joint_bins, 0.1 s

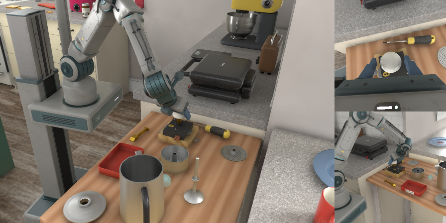R joints 14 33 -20 105 54 69 -136, 540 -108 939, 20 61 -76, 95 -31 0, 70. Torso joints 481. Base. Camera 737 -1060 1493, -22 84 -49, 96 26 3

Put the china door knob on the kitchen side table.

128 128 128 128 128 127 128 162 128 128 128 128
